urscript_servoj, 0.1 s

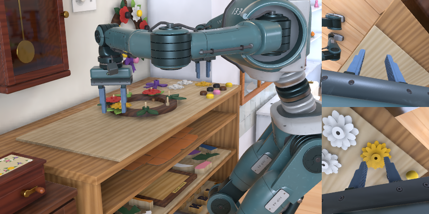R joints 61 110 -90 89 -79 64 -138, 214 -654 55, 0 0 -100, -91 -41 0, 38. L joints 90 42 -90 98 -90 90 -32, 477 181 145, 0 0 -100, 100 2 0, 46. Torso joints 335. Base. Camera 235 1350 492, 9 -96 -28, -100 -8 -4
servoj([1.0714, 1.9215, -1.5630, 1.5500, -1.3730, 1.1146, -2.4103]) # right
rq_move(166) # right
servoj([1.5772, 0.7301, -1.5677, 1.7160, -1.5634, 1.5740, -0.5657]) # left
rq_move(149) # left
set_torso([0.335])
set_base([0.000, 0.000, 0.0000])

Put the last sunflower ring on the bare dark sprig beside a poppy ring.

servoj([1.0685, 1.9196, -1.5704, 1.5430, -1.3718, 1.1062, -2.4166]) # right
set_base([0.000, 0.000, -0.0002])
